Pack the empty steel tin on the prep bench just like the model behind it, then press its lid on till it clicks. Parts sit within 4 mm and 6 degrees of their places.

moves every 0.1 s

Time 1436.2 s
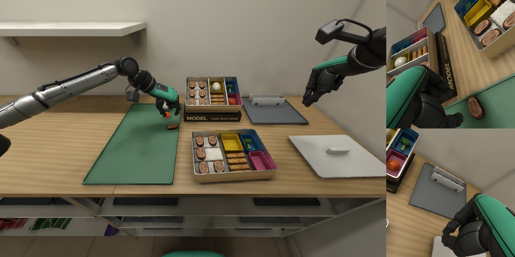C543 R584550333499600501525499597000t514538624i518549625m506544571r490541564l478539557e625543250 L476578357497598519402501479021t515478625i515427626m506456574r490460566l479461560e402540281 E500534

Li500487499
hold
hold
hold
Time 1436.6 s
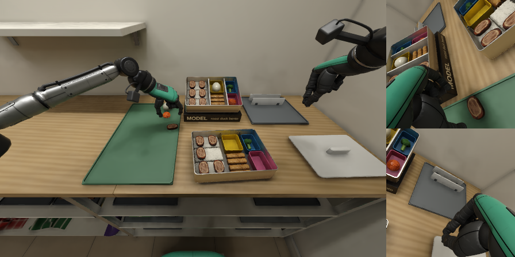C543 R584550333499600501525499597000t514538624i518549625m506544571r490541564l478539557e624543250 L476579357497598519402501479041t515492625i515414625m506456574r490460566l479461560e402540281 E500534

hold
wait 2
L500494500499496500500t500498500i500503500
L500487500498490500500t500496500i500506500
L500480500498485499500t500496500
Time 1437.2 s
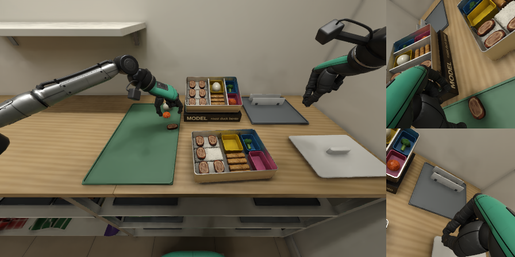C543 R584550333499600501525499597000t514538624i518549625m506544571r490541564l478539557e625543250 L476576357496598517404500473038t515490625i515417625m506456574r490460566l479461560e402539281 E500534

L500476500498481499500t500496500i500506500
L500472501498477499500i500504500
L500469501497474499500t500497500e500478499
L500468501497473498500t500497500
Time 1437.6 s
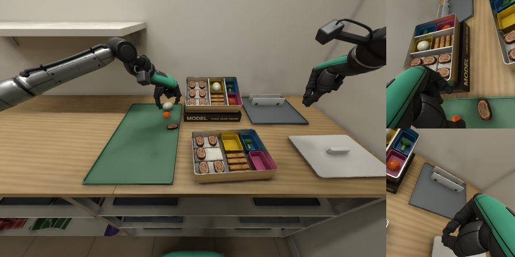C543 R584550333499600501525499597000t514538624i518549625m506544571r490541564l478539557e625543250 L476566358492599512417500445032t515486625i515423625m506456574r490460566l479461560e402532281 E500534

L501467500498473498500t500500499
L500471500498473498500t500499500i500502500m500500499r500500499l500500499
L500478501498474497500t500498500i500501500m499500500r500499500l501500500
L500499501498474497500i500501500m500500499r500500499
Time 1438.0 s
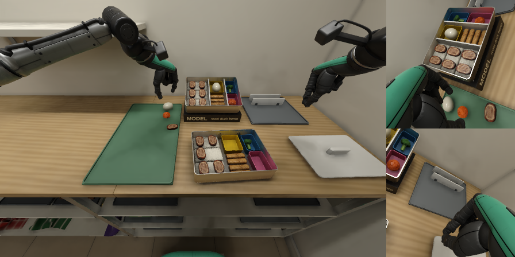C542 R584550333499600501525499597000t514538624i518549625m506544571r490541564l478539557e624543250 L476554358492600506443500418029t515485624i515424625m506456574r490460566l479461559e403525281 E500534

L500520501498473497500t500497500i500501500m500500499r500500499l500500499e503499502
L500531500498473497500t500499500i500499500m500500501r500500501l500500501e502503502
L500532500499473496500i500499500m500500501r500500501e503505503
L500532500499474496500l500500501e506507505
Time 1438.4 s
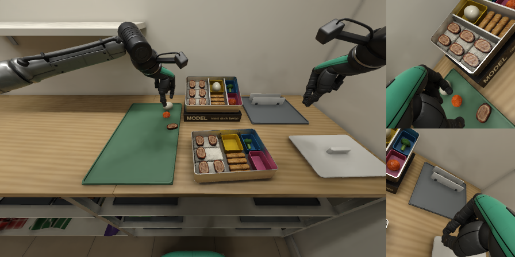C543 R584549333499600501525499597000t514538624i518549625m506544571r490541564l478539557e625543250 L476564357496600500478500402027t515483624i515424625m506456574r490460566l479461560e405526282 E500534

L500530500500475496500
L500527499500478497500
L500524499500481498500
L500517500500485498500
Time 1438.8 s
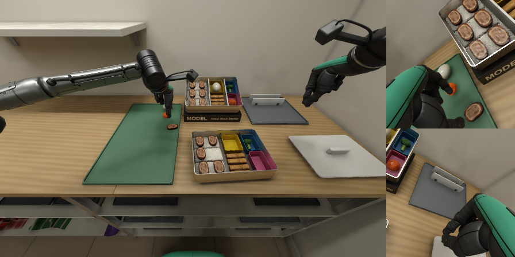C543 R584550333499600501525499597000t514538624i518549625m506544571r490541564l478539557e624543250 L476576357500600499510499401028t515483624i515424625m506456574r490460566l479461560e408529285 E500534

L499512500500489499500
Ri500501500 L500506500500494499500
hold
L500500500
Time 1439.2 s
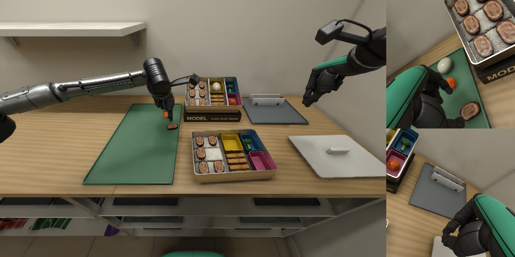C543 R584550333499600501525499597000t514538624i518549625m506544571r490541564l478539557e624543250 L476579358502600500521499402028t515483624i515424625m506456574r490460566l479461560e409531285 E500534

hold
L500501499
L500509499
Ri500502500 L500519499
L500528499501499501500e501508501
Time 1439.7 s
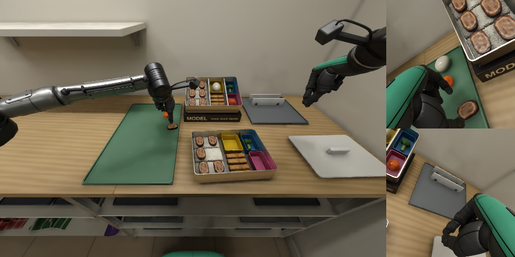C543 R584550333499600501525499597000t514538624i518549625m506544571r490541564l478539557e624543250 L476583357501600499520499402028t515483624i515424625m506456574r490460566l479461560e409533286 E500534

L500531499
L500527500501499500500
L500519500
L500509499
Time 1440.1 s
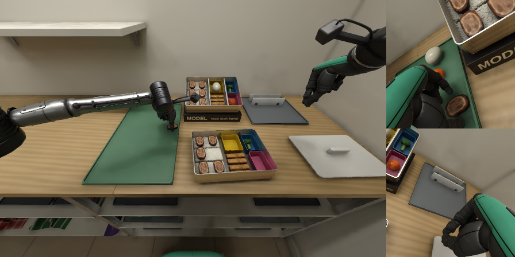C543 R584550333499600501525499597000t514538624i518549625m506544571r490541564l478539557e624543250 L476594357501600500522500402028t515483624i515424625m506456574r490460566l479461560e409536286 E500534

L500503499
hold
L500500500
Lt500497500i500502500
Lt500495500i500504500
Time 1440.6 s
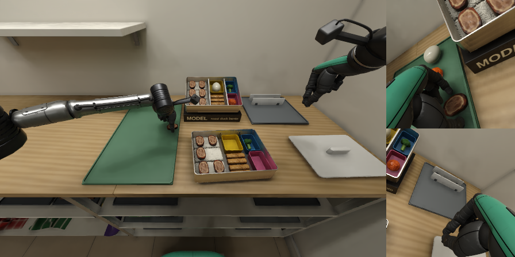C543 R584550333499600501525499597000t514538624i518549625m506544571r490541564l478539557e624543250 L476595357501600501522500402027t515482624i515424625m506456574r490460566l479461560e409537286 E500534

Li500504500
Lt500495500i500504500
Lt500495500i500504500
Lt500495500i500504500
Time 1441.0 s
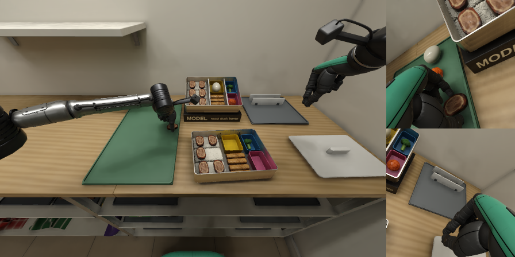C543 R584550333499600501525499597000t514538624i518549625m506544571r490541564l478539557e624543250 L476595357501600501522500402020t515478625i515429625m506456574r490460566l479461560e409537286 E500534

Lt500495500i500504500
Lt500494500i500504500
Lt500494499i500504500
Lt500497499i499500500
Lt500496499i500502500m500500499r500500499l500500499
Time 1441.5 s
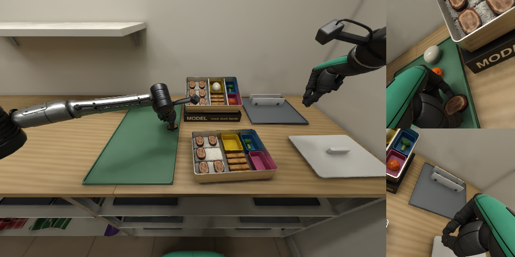C543 R584550333499600501525499597000t514538624i518549625m506544571r490541564l478539557e624543250 L476594357501600501522500402016t515475625i515432626m506456574r490460566l479461560e409537286 E500534

Lt500497499i500502499m500500498r500500498l500500498
hold
Lm500500498r500500498
hold
L500499500l501499499
L500494500
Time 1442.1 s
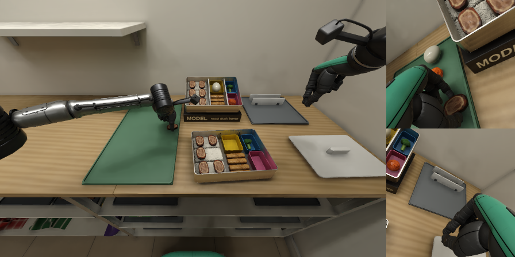C543 R584550333499600501525499597000t514538624i518549625m506544571r490541564l478539557e624543250 L476595357501600501522500402016t515475624i515432625m506456572r490460564l478461558e409537286 E500534

L500488500
L500479500
L500473500
L500472500e501486500
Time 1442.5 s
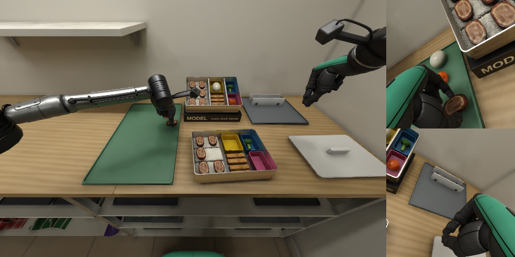C543 R584550333499600501525499597000t514538624i518549625m506544571r490541564l478539557e624543250 L476587357501600501522501402016t515475624i515432625m506456571r490460564l479460557e409534286 E500534

L501474500
L503479498500505501500
L506485494499511500500
L512489488500517500500
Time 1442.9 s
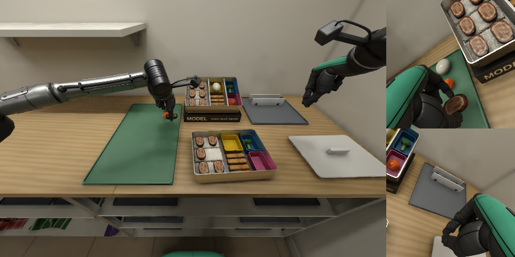C542 R584550333499600501525499597000t514538624i518549625m506544571r490541564l478539557e624543250 L477579356501600500515500401016t515475624i515432625m506456571r490460564l479460557e408530285 E500534

L517491483500521500500
L522494479500524500500
L525497476499527500500e495499497
L527499475500528500500e495499497
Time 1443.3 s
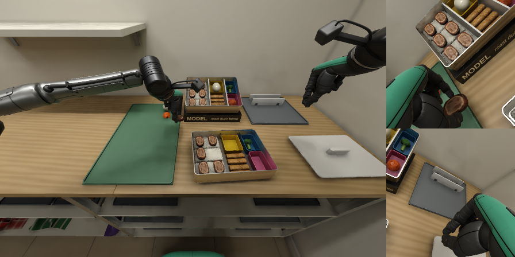C542 R584550333499600501525499597000t514538624i518549625m506544571r490541564l478539557e625543250 L486576349501600500482500402016t515475624i515432625m506456571r490460564l479460557e406530283 E500534

L527500475500528500500
L527499475500528500500
L526500474499529500500
L526500475499529500500
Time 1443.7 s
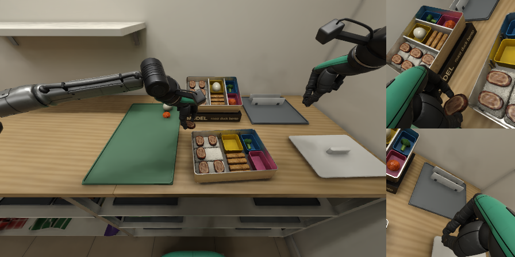C543 R584550333499600501525499597000t514538624i518549625m506544571r490541564l478539557e624543250 L497576338500600500444500417016t515475624i515432625m506456571r490460564l479460557e406531283 E500534

L526500476499528499500
L527500475500528499500
L526500475500528500500e512503507
L526501475500528500500e514503508
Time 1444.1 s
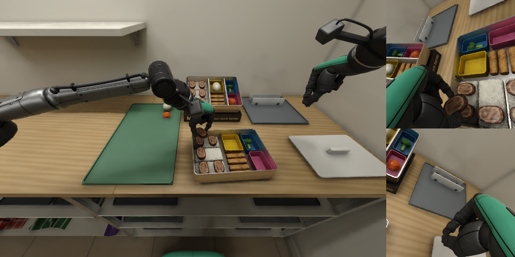C543 R584550333499600501525499597000t514538624i518549625m506544571r490541564l478539557e625543250 L508576328500600500416500446016t515475624i515432625m506456571r490460564l479460557e409533285 E500534

L525503477499527500500e517505509
L522506479499525500500
L518507483500521500500
L512509489500516500500
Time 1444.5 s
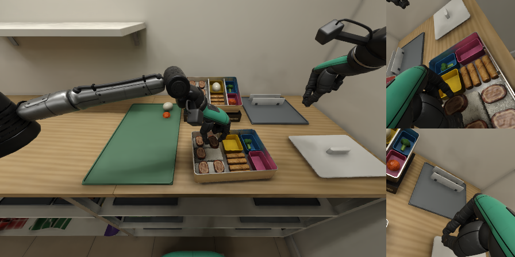C543 R584550333499600501525499597000t514538624i518549625m506544571r490541564l478539557e624543250 L517578320500600499402500478016t515475624i515432625m506456571r490460564l479460557e415536289 E500534

L507509494500511500500
L503506497500506499500
hold
hold
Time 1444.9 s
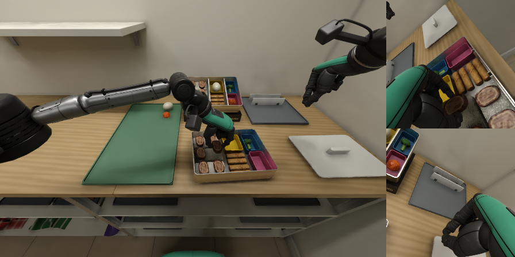C543 R584550333499600501525499597000t514538624i518549625m506544571r490541564l478539557e624543250 L520581318500600499401500489016t515475624i515432625m506456571r490460564l479460557e417538289 E500534

hold
L498504501499500500500
L497509502
L498514502
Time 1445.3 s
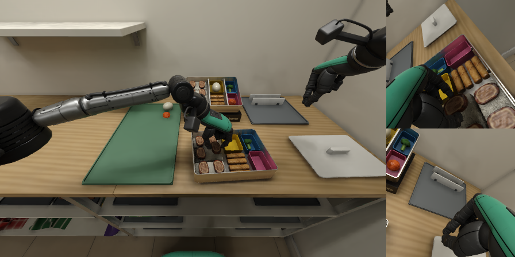C543 R584550333499600501525499597000t514538624i518549625m506544571r490541564l478539557e624543250 L519583319501600498401500489016t515475624i515432625m506456571r490460564l479460557e417539289 E500534

L500517501
L500516500
L500511499t500498500
L500505499t500499500i500501500
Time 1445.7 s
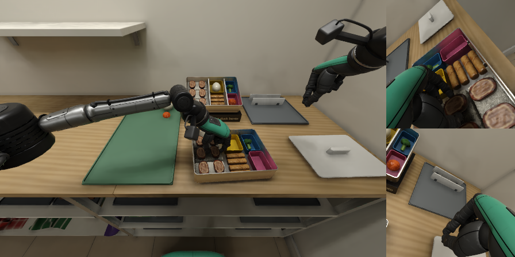C543 R584550333499600501525499597000t514538624i518549625m506544571r490541564l478539557e624543250 L519589319500600498401500489016t515475624i515432625m506456571r490460564l479460557e417542289 E500534

Lt500501500i500499500
Lt500501500i500498500
Lt500502500i500498500
Lt500503500i500498500
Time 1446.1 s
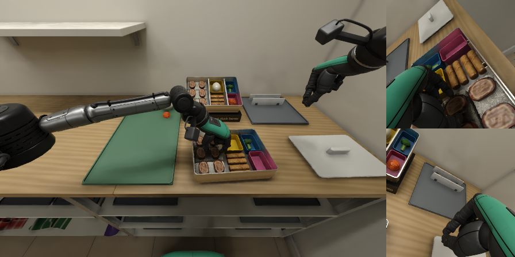C543 R584550333499600501525499597000t514538624i518549625m506544571r490541564l478539557e624543250 L519589319500600498401500489019t515477624i515430625m506456571r490460564l479460557e417542289 E500534

Li500498500m500500501r500500501l500500501
Lm500500502r500500502
Ll500500502
Lm500500502
Ll500501501
Lr500500501
hold
L500499500
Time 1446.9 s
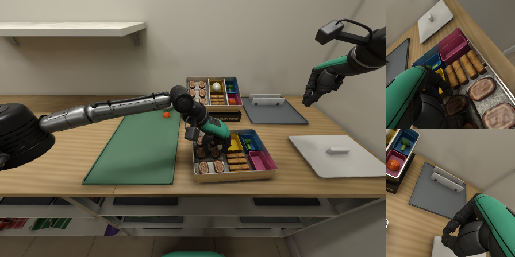C543 R584550333499600501525499597000t514538624i518549625m506544571r490541564l478539557e624543250 L519589319500600498401500489022t515479624i515428625m506457574r490460566l479461559e417542289 E500534

Rt501504499 L500493500
Ri500501500 L499485500
Rt500504499 L499477500e499487501
L499472500t501503500i500497500
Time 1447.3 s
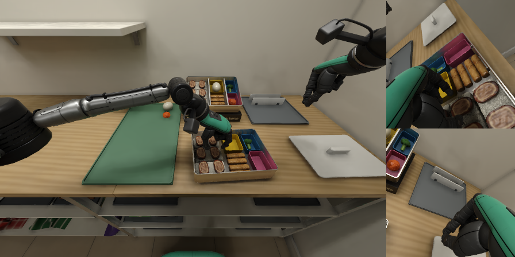C543 R584549333499600501525499597000t515538624i518549625m506544571r490541564l478539557e624542250 L519582319501600498401500489022t515479624i515428625m506457574r490460566l479461559e416540289 E500534

L500470500500498500500t501507500i500493500
L500469500501496500500
L499463500502493500500t500504500
L496455504503491501500e499474498
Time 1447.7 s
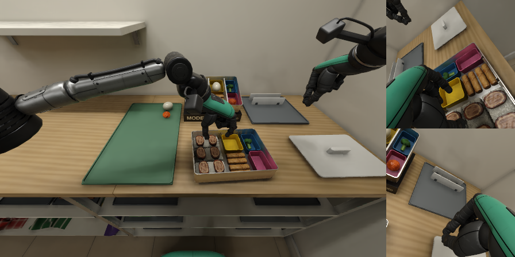C543 R584549333499600501525499597000t514538624i518549625m506544571r490541564l478539557e624543250 L518568319501600500402501482031t515485624i515421625m506456574r490460566l479461559e416533289 E500534

L488452513504489501500e494473495
L479455524504489501500e493477494
L469470536503488501500e489487493
L462484544503488501500e488493493
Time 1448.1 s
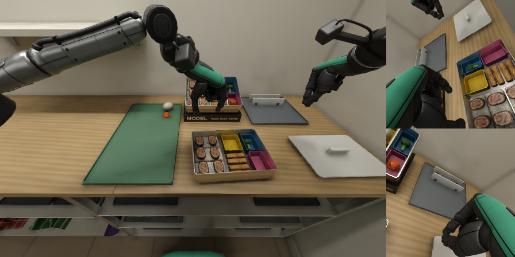C543 R584550333499600501525499597000t514538624i518549625m506544571r490541564l478539557e624543250 L508552330499600505406501466032t515485624i515421625m506456574r490460566l479461559e413524287 E500534

L459495548504488502500
Rt500503499 L459498548504488502500
L460499547504488502500
L460500547504488502500
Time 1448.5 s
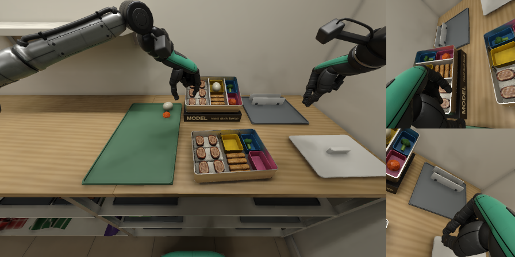C543 R584549333499600501525499597000t514538624i518549625m506544571r490541564l478539557e625543250 L491551350495599510413501451032t515485624i515421625m506456574r490460566l479461559e409525285 E500534

L459500548504488503500e499498499
L459501548504488503500e502498501
L461505547504488503500e504499502
L463514545504488503500e506503504
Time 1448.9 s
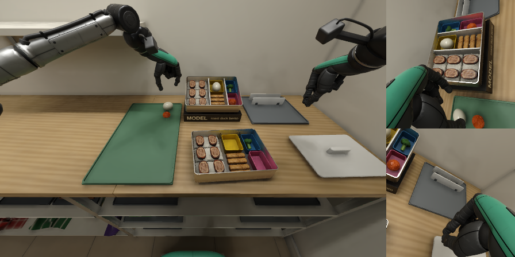C543 R584549333499600501525499597000t514538624i518549625m506544571r490541564l478539557e625543250 L474553369490599513423500436032t515485624i515421625m506456574r490460566l479461559e410524285 E500534

L470529536504488503500e503509503
L479543525503489503500e500515502
L490549512503490502500e497516501
L497545504503492502500
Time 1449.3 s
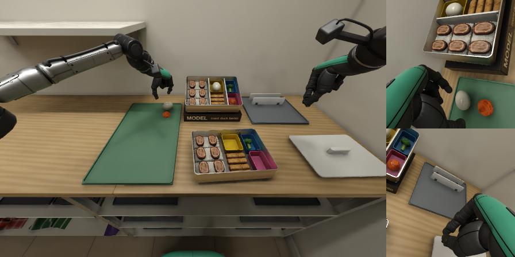C543 R584550333499600501525499597000t514538624i518549625m506544571r490541564l478539557e625543250 L466570378484598514434500425032t515485624i515421625m506456574r490460566l479461559e410529286 E500534

L501534500503494501500
L501525499501495501500
L501512499
L501505499
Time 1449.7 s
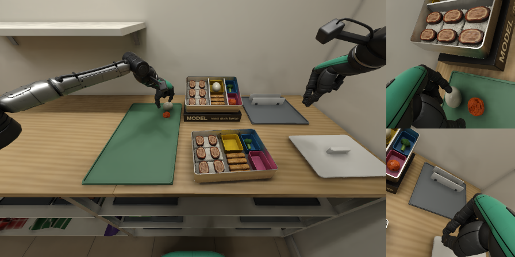C543 R584549333499600501525499597000t514538624i518549625m506544571r490541564l478539557e624543250 L466579378482597514438500421032t515485624i515421625m506456574r490460566l479461559e409533286 E500534

hold
hold
L500506498502500500500
L501513497
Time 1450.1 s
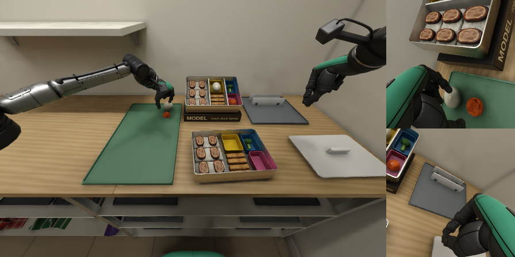C543 R584550333499600501525499597000t514538624i518549625m506544571r490541564l478539557e624543250 L466581378482597516438501421032t515485624i515421625m506456574r490460566l479461559e409534285 E500534

L500519497
L500520499
L500521500
L501520500
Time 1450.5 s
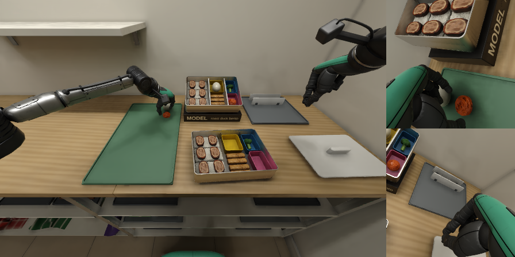C543 R584550333499600501525499597000t514538624i518549625m506544571r490541564l478539557e624543250 L466589378481597516438501421032t515485624i515421625m506456574r490460566l479461559e408537285 E500534

L500516499e500503500
L500510500
L500505500
hold
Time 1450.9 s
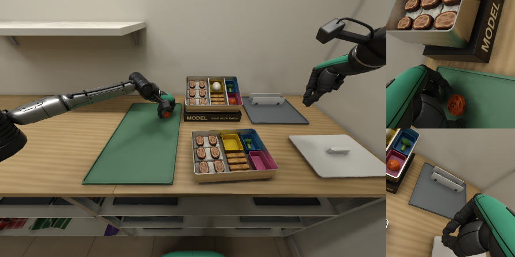C543 R584549333499600501525499597000t514538624i518549625m506544571r490541564l478539557e624543250 L466593378481597516438501421032t515485624i515421625m506456574r490460566l479461559e409538285 E500534

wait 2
Ri499502500 Lt500494500i500505500
hold
Ri500502500 Lt500494500i500505500
Lt500496500i500504500
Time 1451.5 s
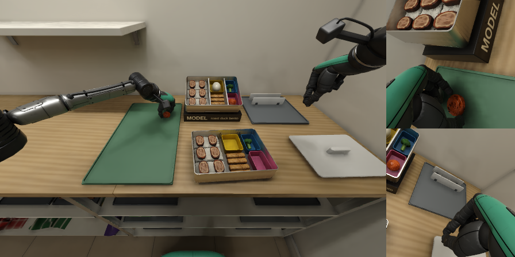C543 R584549333499600501525499597000t514538624i518549625m506544571r490541564l478539557e624543250 L466593378481597516438501421023t516479624i515426625m506456574r490460566l479461559e409538285 E500534

Lt500496500i500504500
Lt500496500i500504500
Lt500499500i500501500
Lt500497499i500504499m500500498r500500498l500500499
Lm500500497r500500497l500500498
Lt500495499i500505499m500500497l501500497
Lm500500497r500500497
Lm500500497l501499498
Lr499499498
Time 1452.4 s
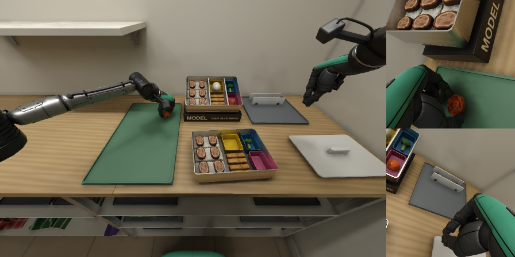C543 R584549333499600501525499597000t514538624i518549625m506544571r490541564l478539557e624543250 L466593378481597516438501421020t515478624i515429625m507456570r491460562l479461556e409538285 E500534

L500496500
L500491500
L500483500
L500476500
